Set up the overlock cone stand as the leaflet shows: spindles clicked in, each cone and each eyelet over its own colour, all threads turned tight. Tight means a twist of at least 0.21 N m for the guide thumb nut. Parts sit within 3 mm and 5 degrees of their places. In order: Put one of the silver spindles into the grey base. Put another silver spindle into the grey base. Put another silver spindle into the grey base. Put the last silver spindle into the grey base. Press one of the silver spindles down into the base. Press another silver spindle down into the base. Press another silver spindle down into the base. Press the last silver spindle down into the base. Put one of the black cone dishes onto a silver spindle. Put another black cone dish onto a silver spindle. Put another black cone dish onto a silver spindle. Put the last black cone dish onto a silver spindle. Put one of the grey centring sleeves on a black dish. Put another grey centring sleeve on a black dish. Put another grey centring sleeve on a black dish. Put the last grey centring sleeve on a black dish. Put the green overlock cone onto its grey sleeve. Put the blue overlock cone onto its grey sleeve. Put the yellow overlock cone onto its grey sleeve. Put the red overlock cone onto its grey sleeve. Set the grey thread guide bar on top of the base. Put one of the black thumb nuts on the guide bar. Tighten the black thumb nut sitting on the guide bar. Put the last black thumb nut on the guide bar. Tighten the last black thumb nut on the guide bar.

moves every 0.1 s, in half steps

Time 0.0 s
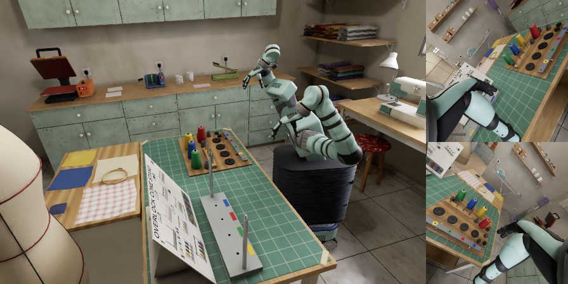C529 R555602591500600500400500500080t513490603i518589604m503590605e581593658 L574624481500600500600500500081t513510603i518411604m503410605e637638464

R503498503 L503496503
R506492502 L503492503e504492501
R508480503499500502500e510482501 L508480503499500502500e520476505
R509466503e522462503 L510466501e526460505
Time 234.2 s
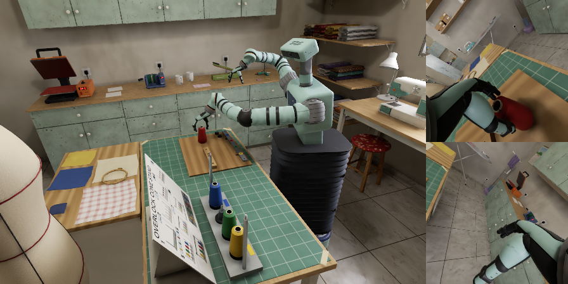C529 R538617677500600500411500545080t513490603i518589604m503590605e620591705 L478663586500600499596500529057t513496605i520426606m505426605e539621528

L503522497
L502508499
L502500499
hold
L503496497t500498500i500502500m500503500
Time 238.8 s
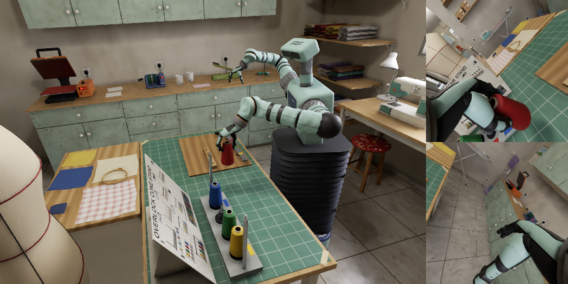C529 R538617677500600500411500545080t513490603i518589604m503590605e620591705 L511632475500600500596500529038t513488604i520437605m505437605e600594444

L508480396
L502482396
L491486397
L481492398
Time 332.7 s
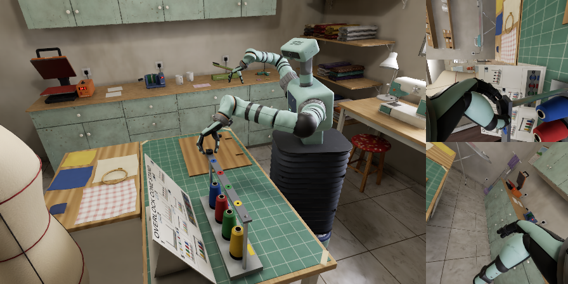C529 R538617677500600500411500545080t513490603i518589604m503590605e620591705 L493624455504576436600500507033t513483604i520437605m505437605e580597450

L500496500500484500500m500501500
L498498499500468500500
L496498501500462500500
L496496501499462502500
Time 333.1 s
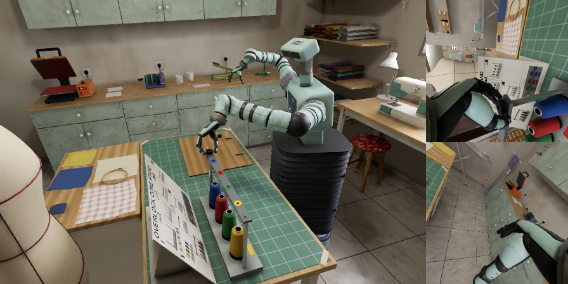C529 R538617677500600501411500545080t513490603i518589604m503590605e620591705 L493624455517577438596500526033t513483604i520438605m505438605e573598453

L499498498499462502500
L501498498500462500500
L501496498500462500500
L499496498498462499500
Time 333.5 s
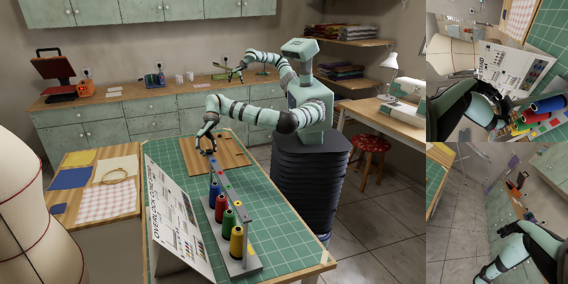C529 R538617677500600501411500545080t513490603i518589604m503590605e620591705 L493624455534577446584500553033t513483604i520438605m505438605e565598459

L497498497498462499500
L499496498500464500500
L501496498499464502500
L501498496499464502500
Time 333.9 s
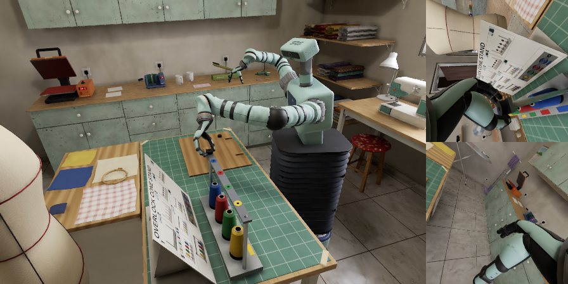C529 R538617677500600501411500545080t513490603i518589604m503590605e620591705 L492624454548577458566500575033t513483604i520438605m505438605e558596467

L501496498500478500500e481490530
hold
hold
L504498499
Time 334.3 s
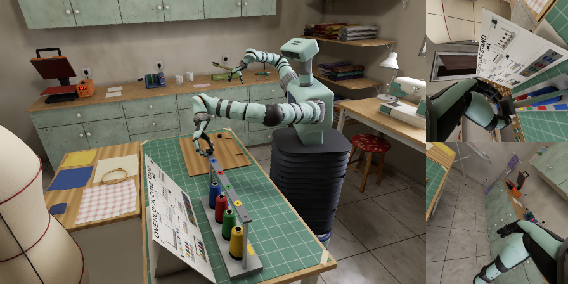C529 R538617677500600500411500545080t513490603i518589604m503590605e620591705 L492623454552577463558500582033t513484604i520438605m505438605e555595471

hold
hold
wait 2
L502496501t500498500i500503500m500503500
Lt500496500i500505500m500505500
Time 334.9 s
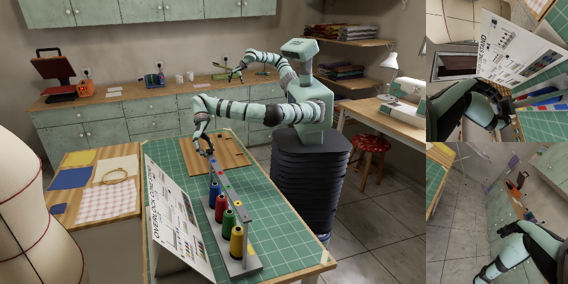C529 R538617677500600500411500545080t513490603i518589604m503590605e620591705 L492623454552577463558500581031t513483604i520439605m505439605e555595471

Li500505500m500505500
Lt500501500i500505500m500505500
Li500505500m500505500
Lt500493499i500503499m500502499
Lt501481496i499507498m500507497
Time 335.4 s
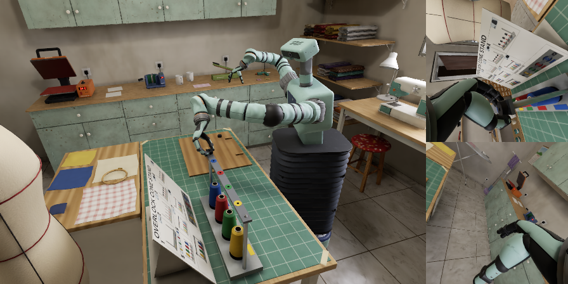C529 R538617677500600500411500545080t513490603i518589604m503590605e620591705 L492623454552577462558500581025t513483604i520445605m505446605e555595471

Lt503471491i498511496m499510495
L504498499500502500500t503470489i498512496m499511495
L504498501500516500500i498514495m499512495
L504498501500530500500
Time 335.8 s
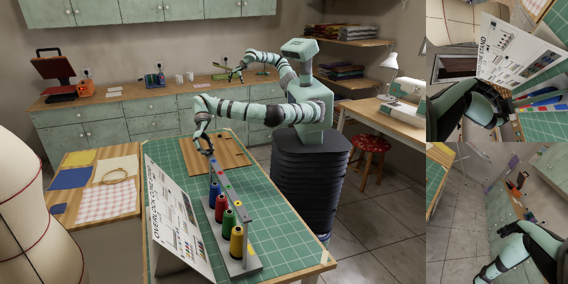C529 R538617677500600500411500545080t513490603i518589604m503590605e620591705 L492623455550576460562500578020t512479604i519446605m504447604e557595469

L506496502500538500500
L506496502500540500500t503475491
L506498502500538500500t501477492i499514495m501511495
L503498503500538500500t499479493i499513495m501510495
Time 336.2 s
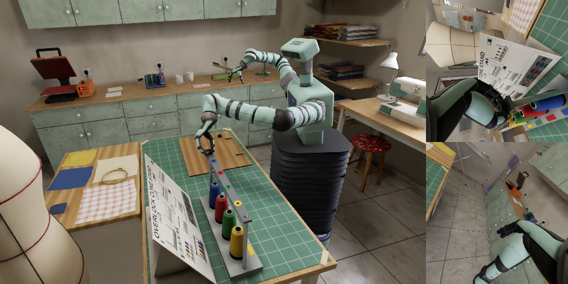C529 R538617677500600500411500545080t513490603i518589604m503590605e620591705 L493623455537576447582500557019t515477604i520445605m504447605e564597461

L503498503500540500500t498481494i498513496m500509496
L505498506502540501500t497482495i498512496m500508496
L505498506502540501500t496483495
L505498506500538500500t495485496m500507497
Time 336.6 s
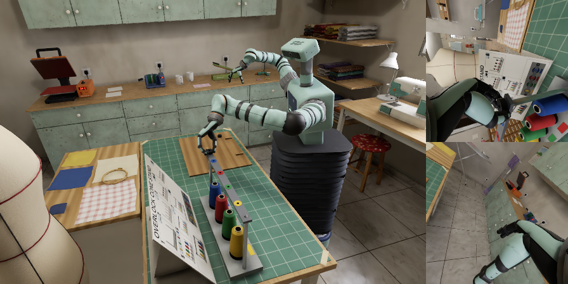C529 R538617676500600501411500545080t513490603i518589604m503590605e620591705 L493623454522577440594501535019t517477604i519444606m505448605e572597454

L502498507500526500500
Lt496484495i499515496m500506497
hold
hold
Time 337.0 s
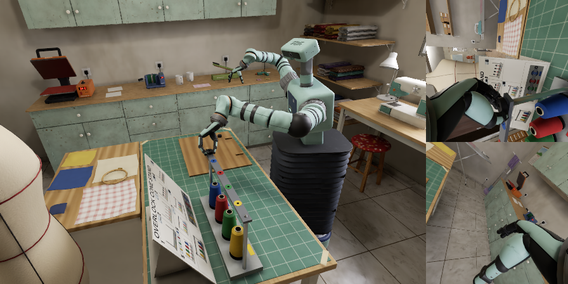C529 R538617676500600501411500545080t513490603i518589604m503590605e620591705 L493624454513576437598501521016t512476604i519445606m504450604e575597452

Lt499485496i500511497
Lt499487496i500510497m501504498
Lt499488497i500509497m501503499
Lt499490497m500502499
Lt499493498i500507498m500502499
Lt500497500i500502500m500501500
Lt500501500i500499500m500500499
Lt500501500m500499500
L501496511t500501500i500499500m500498500
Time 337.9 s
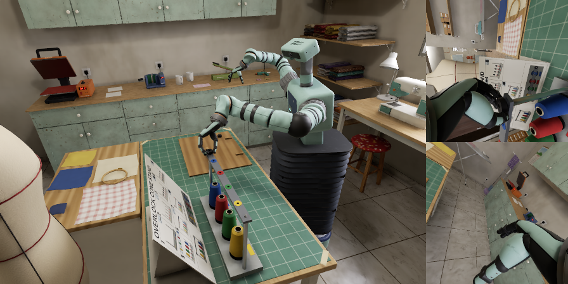C529 R538617676500600501411500545080t513490603i518589604m503590605e620591705 L493624454513576437598501521020t512478604i520442606m505449605e576597452

Lt500502500i500498500m500498500
Lt500506500i500494500m501492500
Lt501506500i500495499m501490499
Li500497499m501491499
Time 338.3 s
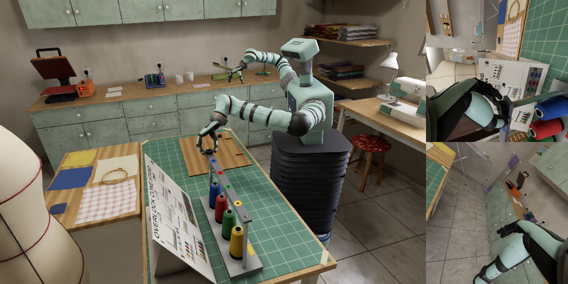C529 R538617677500600501411500545080t513490603i518589604m503590605e620591705 L493624455513577437598500520030t512482604i520438606m505442605e575597452

Lt501501500i500500499m500496500
L505498497500498500500i500501500m500500501
L503498497500486500500
L499496498500474500500
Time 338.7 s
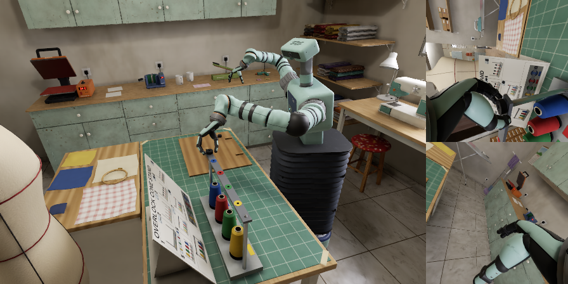C529 R538617676500600501411500545080t513490603i518589604m503590605e620591705 L493623455517577438596500528033t513484604i520438605m505438605e574597453

L496496501500470500500
L498498501500470500500
L500496500500470500500
L501496498500470500500
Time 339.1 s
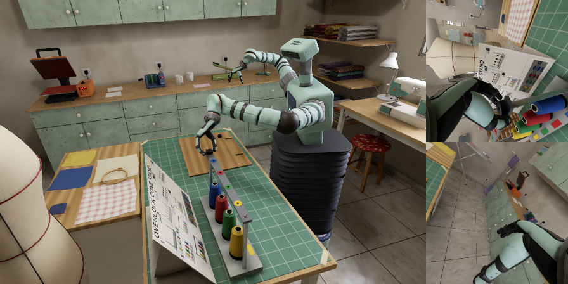C529 R537617677500600500411500545080t513490603i518589604m503590605e620591705 L493624455530577443588500547033t513483604i520438605m505438605e567597458

L501496498499472502500
L501498498498474501500
L501498498498482499500
hold
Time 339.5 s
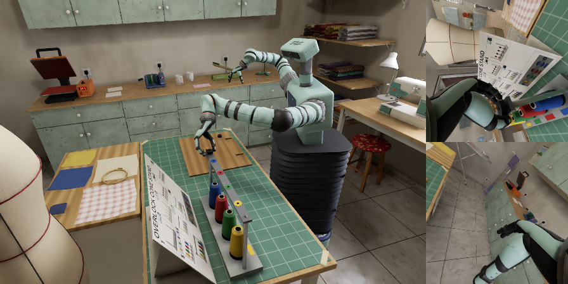C529 R538617677500600500411500545080t513490603i518589604m503590605e620591705 L493624455540576450578500563033t513483604i520438605m505438605e562597462

L502496501
Lt500498500i500503500m500503500
Lt500496500i500505500m500505500
Lt500496500i500505500m500505500
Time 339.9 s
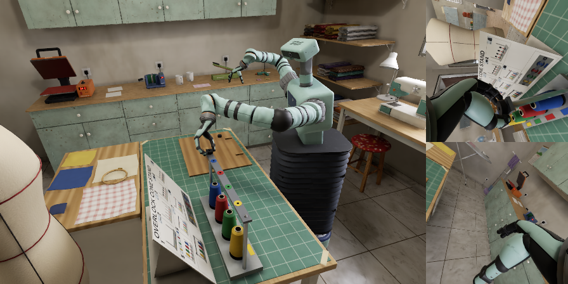C529 R538617677500600500411500545080t513490603i518589604m503590605e620591705 L493623455540576449578500562029t513482604i520441605m505441605e562597463

Lt500496500i500505500m500505500
Lt500499500i500505500m500504500
Lt501493499i500503499m500503499
Lt501483496i499507498m500507497
Lt503475491i498511496m499511495
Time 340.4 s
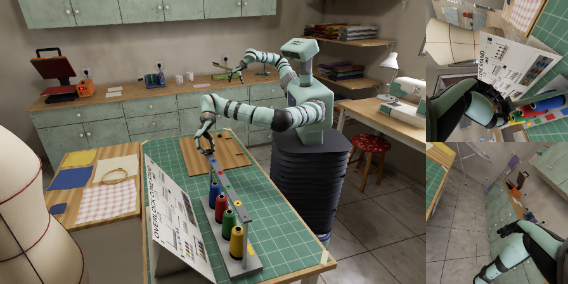C529 R538617677500600500411500545080t513490603i518589604m503590605e620591705 L493623455540576449578500562021t513479604i520445605m505446605e562597463

L504498501500504500500t503475491
L504498501502516501500t503474490i498514495m499513494
L504496501502530501500
L506498502500538500500
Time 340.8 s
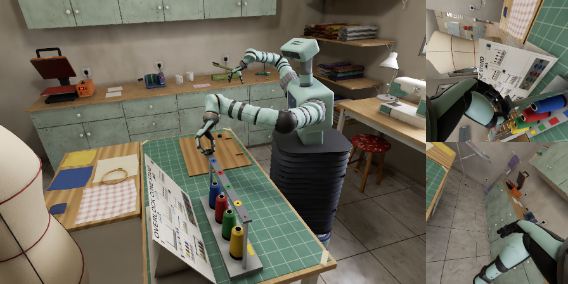C529 R538617677500600500411500545080t513490603i518589604m503590605e620591705 L493623455532577444587500549019t515477604i520445605m504446605e565597459

L506498502500540500500t501476491m500512495
L505498504500540500500t499478492m501511495
L505498504500540500500t497480493i498515495
L505498504500540500500t496482494i499514496
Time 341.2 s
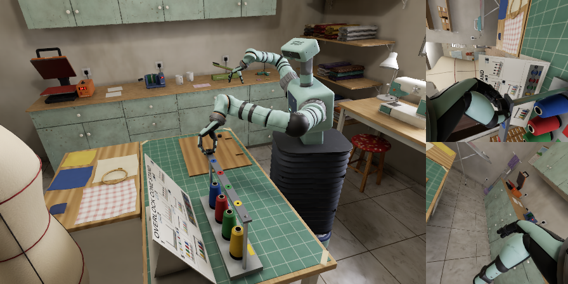C529 R538617676500600501411500545080t513490603i518589604m503590605e620591705 L493623455516576438597500526019t518476604i519443606m505446606e574598453

L505498504500540500500t494483494m500511495
L507498504500540500500t494483495
L508498502500538500500t493484495m499510495
L506500500502524501500i498513496m499511495
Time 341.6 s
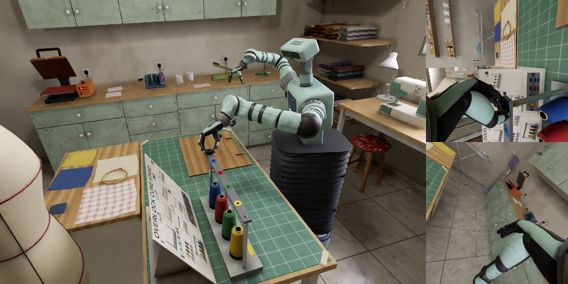C529 R538617677500600500411500545080t513490603i518589604m503590605e620591705 L493623455497576435600500495019t518476603i520444606m505445606e582597448

Lt492485495
Lt492484495m500512494
Lt492482494i499515495m501513493
L502498499t491481494m501514493
hold
Lt490480493
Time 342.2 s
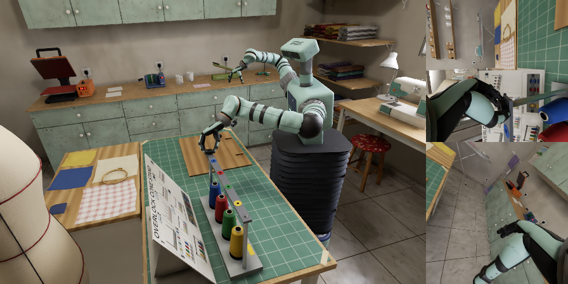C529 R538617677500600500411500545080t513490603i518589604m503590605e620591705 L493623455496577436600500494019t517476604i520444606m506445606e584597448

hold
Lt496487496i499511497m499510495
Lt497495499i500504499m500504499
Lt500501500i500499500m500499500
Li500499500m501499500
Lt499502500i500498500m500498499
Lt499503500i500498500m500498499
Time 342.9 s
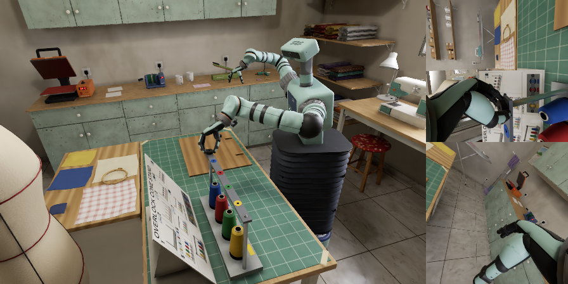C529 R538617677500600500411500545080t513490603i518589604m503590605e620591705 L494623455496577436600500493023t519477603i520442606m506442607e584597448

Lt498507501i500494500m500494499
Lt496508501m500493499
Lt496505500i500495499m500496499
Lt497501500i500499499
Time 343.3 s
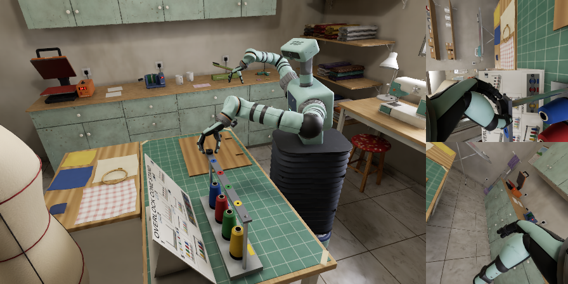C529 R538617677500600500411500545080t513490603i518589604m503590605e620591705 L494623455496577436600500493036t515484604i520436605m505436605e584597448

Lt498500500i500501500m500501500
hold
Lm500501500
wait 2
L499496502500484500500
L497496503500468500500
